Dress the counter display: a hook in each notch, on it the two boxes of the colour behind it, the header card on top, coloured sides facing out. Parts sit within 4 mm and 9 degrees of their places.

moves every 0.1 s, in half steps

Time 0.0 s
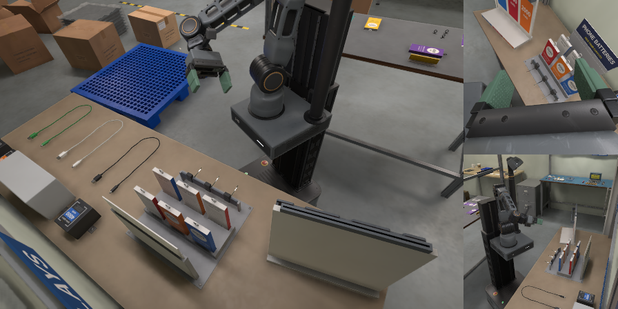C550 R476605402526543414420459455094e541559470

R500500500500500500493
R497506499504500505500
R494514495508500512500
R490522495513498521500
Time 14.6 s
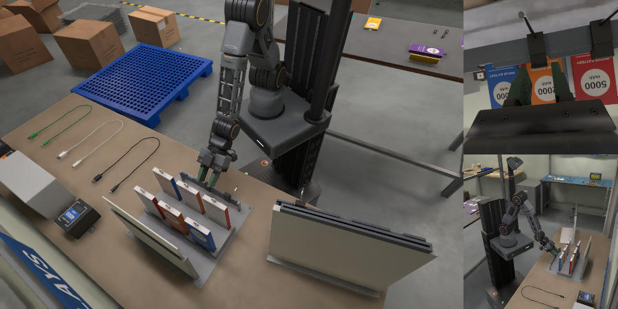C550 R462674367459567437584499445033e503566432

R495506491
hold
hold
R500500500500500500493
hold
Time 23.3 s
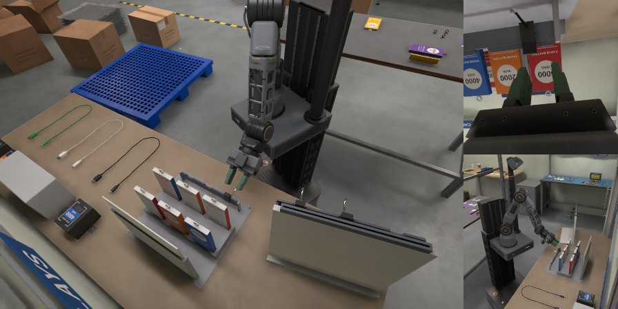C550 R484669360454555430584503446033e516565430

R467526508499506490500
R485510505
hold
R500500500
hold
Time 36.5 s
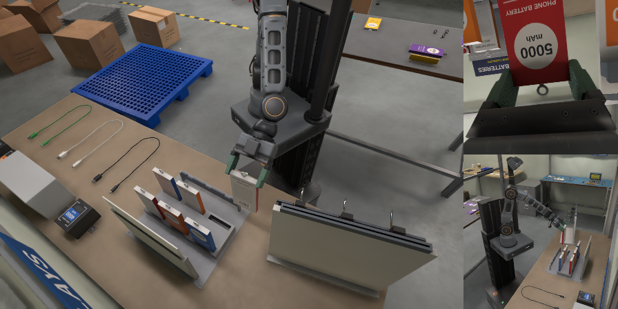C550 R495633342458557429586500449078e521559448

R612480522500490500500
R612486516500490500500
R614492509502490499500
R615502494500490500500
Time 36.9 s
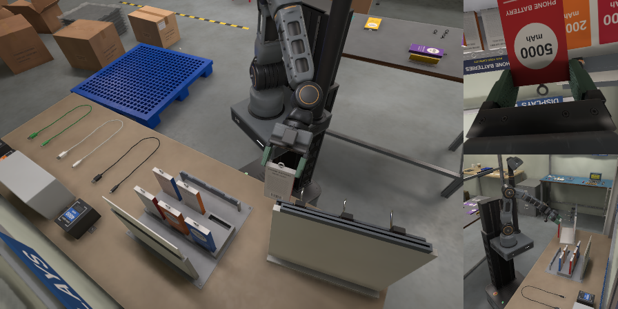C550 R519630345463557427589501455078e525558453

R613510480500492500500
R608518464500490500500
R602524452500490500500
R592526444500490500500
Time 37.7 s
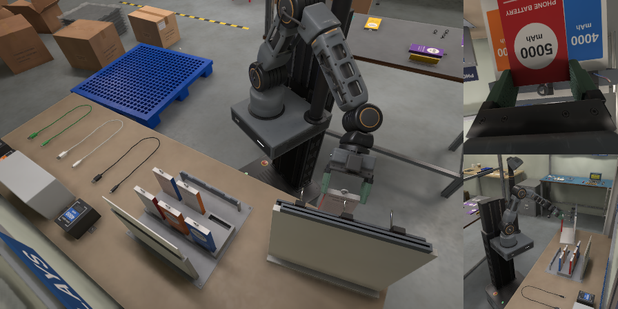C550 R556638328471558424594500465078e538565432

R505500496
R500498500500498500500
hold
hold
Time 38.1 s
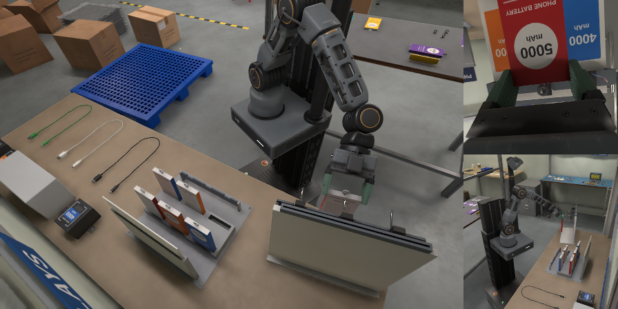C550 R556638328472558424594500466078e538566432

R497494490496500501500
R494490481
R492496480
R493502483497500499500
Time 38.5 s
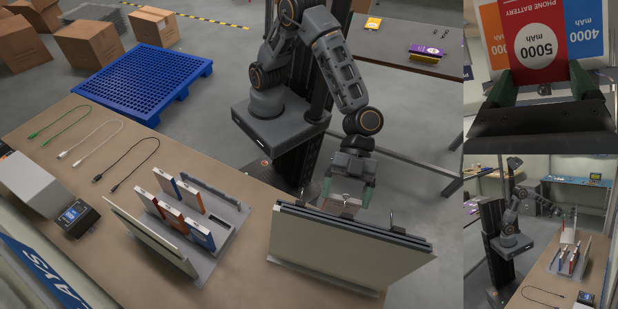C550 R555637325472556423594500466078e539566430

R493504485
R495506483
R493506479
R492504473
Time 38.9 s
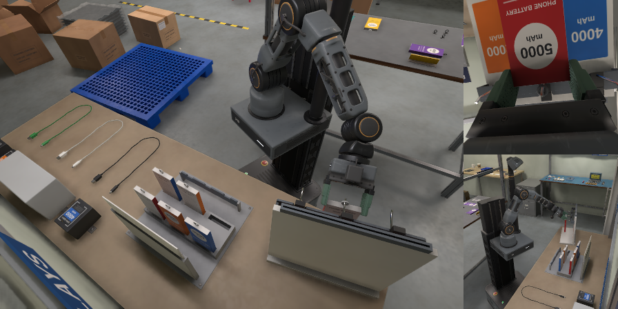C550 R554639321472556422594499466078e539568427

R489502472
R489502470
R490504476
R493506483
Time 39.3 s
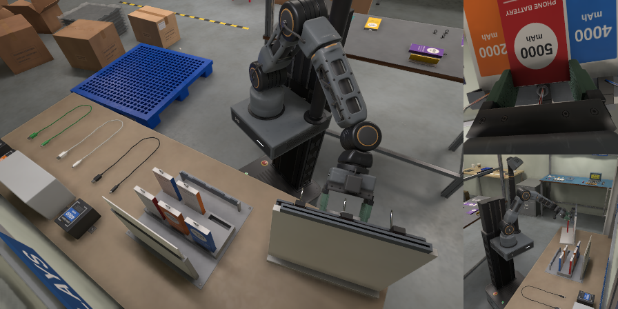C550 R551640315472556422594500466078e539570423

R495502491
hold
hold
hold
R500500500500502500509
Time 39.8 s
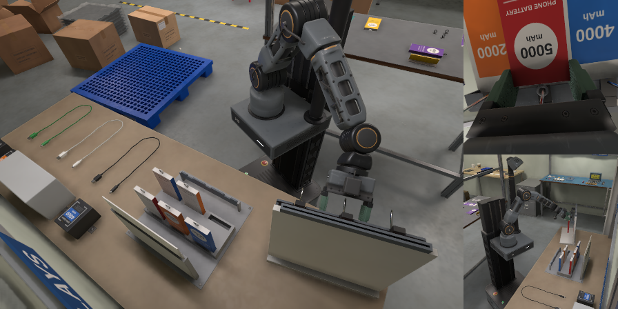C550 R551640314472556422594499466078e539571422

hold
hold
hold
hold
hold
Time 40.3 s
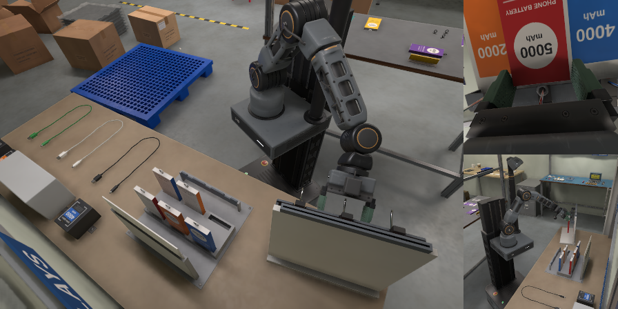C550 R551640314471556422594499465087e539571422

R502498508
R508498520
R514496538
R518492551
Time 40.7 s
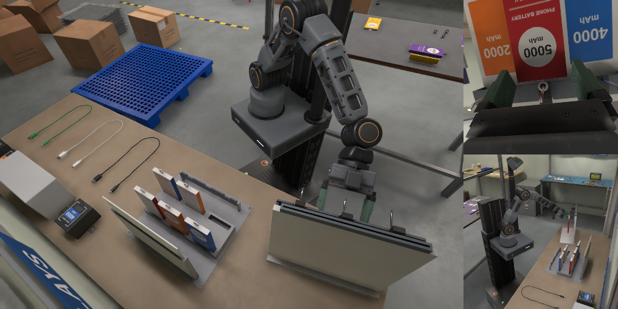C550 R553639319471556422594499465087e539569425

R518488559
R514488565503498501500
R498496561
R473508548503500503500
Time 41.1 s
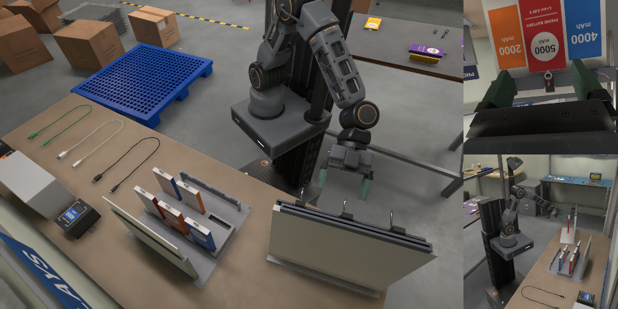C550 R554638333471556423594501466087e538564434

R444520536506500505500
R418528534506502505500
R401530531505504503500
R393530521505508503500
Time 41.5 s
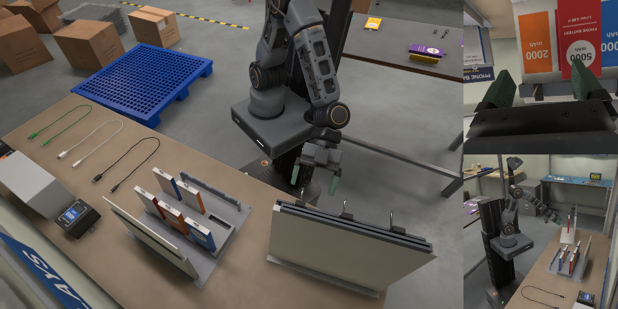C550 R537644339469558425593504464087e532562439

R392528510504510501500
R392524504504512499500
R389518499502514499500
R390514490499514498500
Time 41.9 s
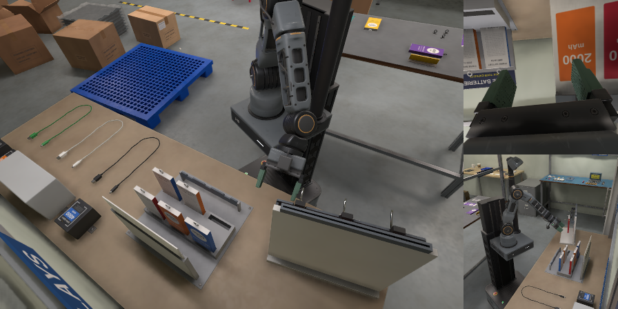C550 R513648340462560429590505456087e526562438

R390510484499514498500
R389506480497514499500
R390504477497512499500
R392502475495510497500
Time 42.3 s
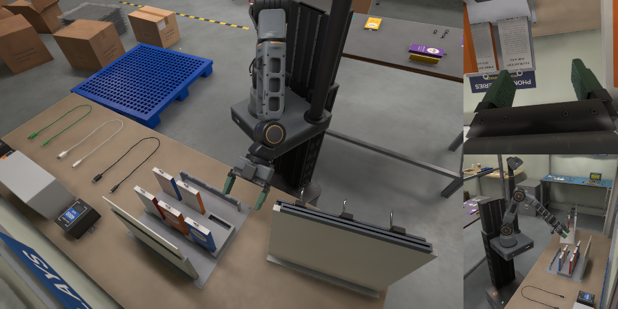C550 R490650335457560432586503448087e520563433

R396502474495510497500
R400502474496510499500
R418502477496508501500
R443500484
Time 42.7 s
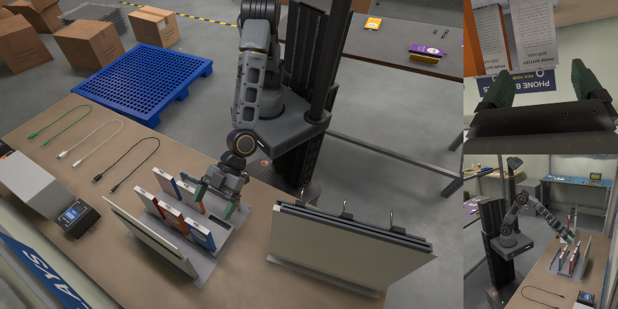C550 R472650331454558433582501443087e512567427

R470498491498502501500
hold
hold
hold
R500500500
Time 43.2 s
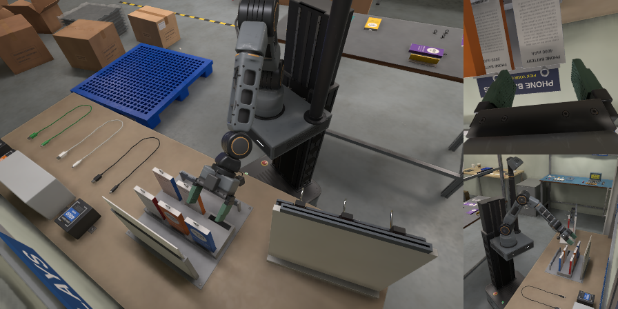C550 R468650330453558433582501443087e511568426

hold
R496506495499498498500
R492512488499494498500
R487518479497492499500
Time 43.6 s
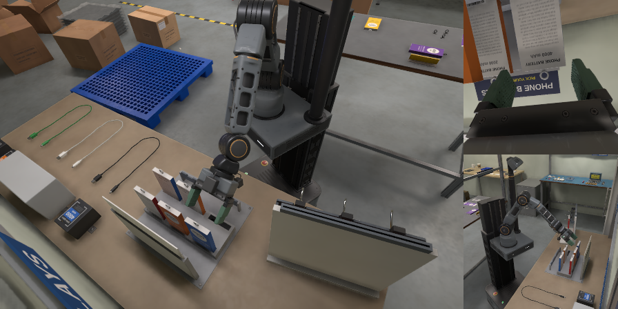C550 R467652328455558432584500445087e510569424

R485520471497492499500
R485516471
R485512473
R487508477
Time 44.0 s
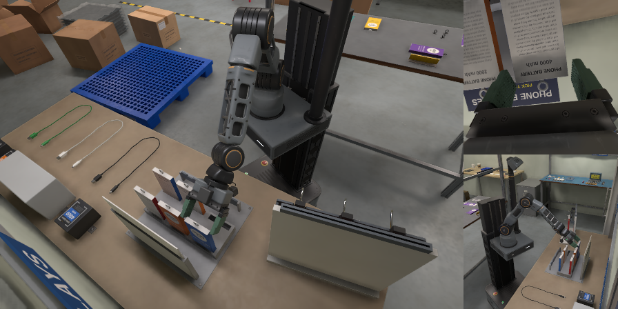C550 R463655322457557430585499447087e507573419

R488506483
R493502490
hold
hold
R501500502500500500497
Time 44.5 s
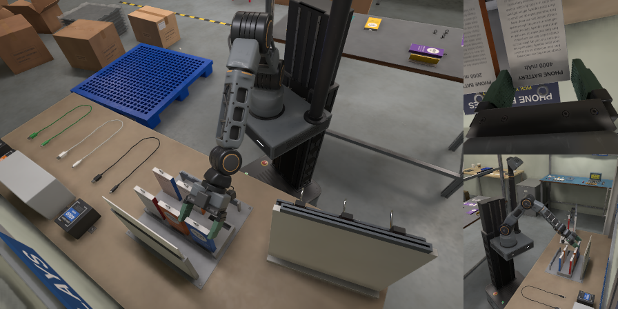C550 R462656320457557430585499447087e506574417

R500500500500500500496
hold
hold
R501500502500500500497
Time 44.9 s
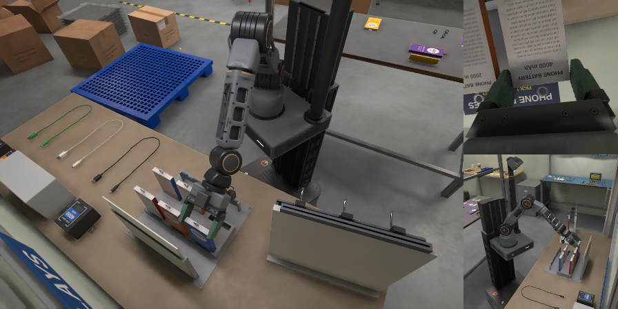C550 R462656320457557430585499447080e506574417

hold
R500500500500500500497
hold
R500498500
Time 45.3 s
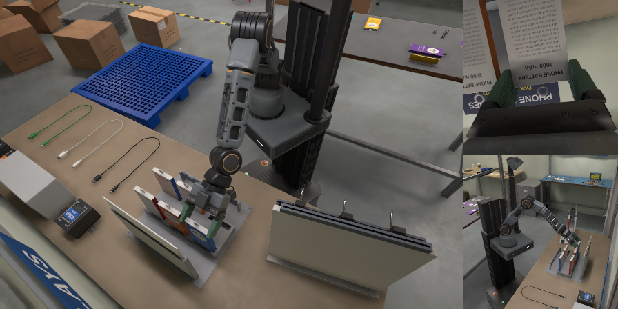C550 R462656320457557430585499447078e506574417

R500486500
R500470500
R501452502
R502446506
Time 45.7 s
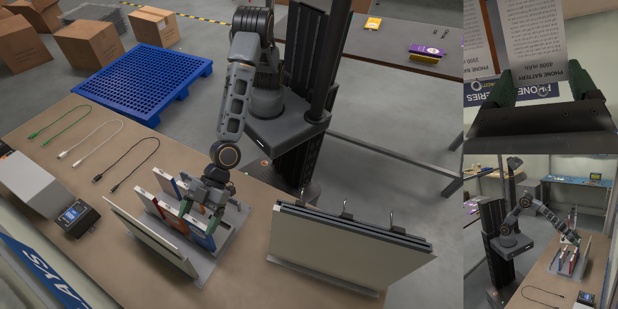C550 R462649320457557430585499447078e507572420

R512454524500504500500
R524472543501506502500
R538488562501510502500
R545496572500512500500
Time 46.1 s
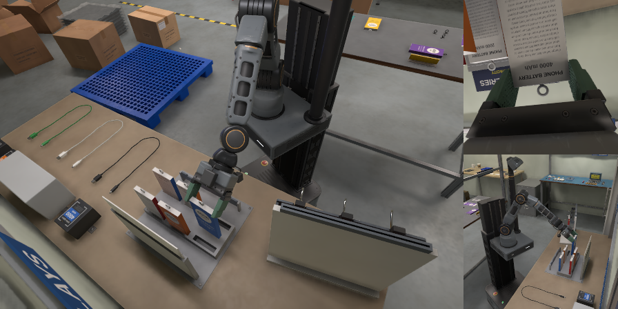C550 R467644329454557432583500444078e511566428

R547500578500512500500
R545502576500510500500
R539510563500510500500
R527520548500508500500
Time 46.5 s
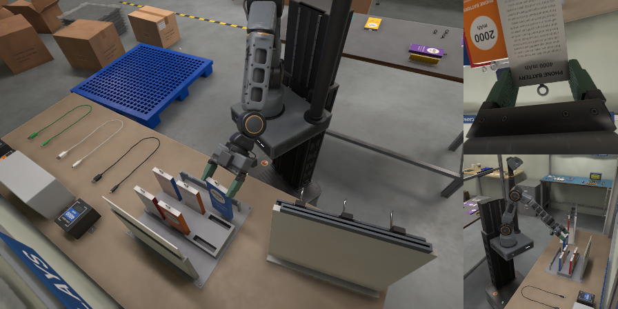C550 R477645345448557436578500437078e517561439

R516530524
R505532509
hold
R500506500
